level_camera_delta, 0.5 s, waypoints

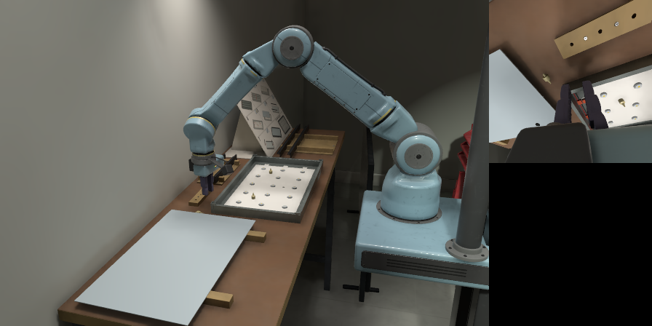R -129 524 1181, 0 100 1, 47 -1 88, 18. Base. Camera 583, -1 35 94, 100 3 0

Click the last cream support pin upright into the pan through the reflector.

R465520456500479499500
